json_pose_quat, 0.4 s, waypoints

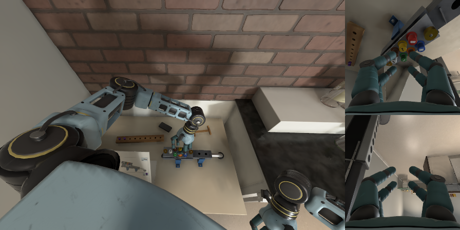R 191 -268 1063, -61 -20 -76, 31 -95 0, 26, tips 18 -21 131, 19 21 131, -19 20 131, -19 -21 131. L 351 136 996, -40 14 -91, -33 -95 0, 25, tips 19 21 131, 19 -21 131, -19 -21 131, -19 20 131. Base. Camera 118 37 1617, 52 31 -80, 50 -86 0
{"right": {"position": [0.191, -0.268, 1.063], "rotation": [0.054, 0.928, 0.145, -0.340], "gripper": 0.026, "thumb": [0.018, -0.021, 0.131], "index": [0.019, 0.021, 0.131], "middle": [-0.019, 0.020, 0.131], "ring": [-0.019, -0.021, 0.131]}, "left": {"position": [0.351, 0.136, 0.996], "rotation": [0.036, -0.963, 0.161, 0.211], "gripper": 0.025, "thumb": [0.019, 0.021, 0.131], "index": [0.019, -0.021, 0.131], "middle": [-0.019, -0.021, 0.131], "ring": [-0.019, 0.020, 0.131]}, "base": [0.000, 0.000, 0.000]}

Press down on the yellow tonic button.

{"right": {"index": [0.019, 0.022, 0.131]}, "left": {"position": [0.351, 0.136, 0.977], "gripper": 0.026, "ring": [-0.019, 0.021, 0.131]}}
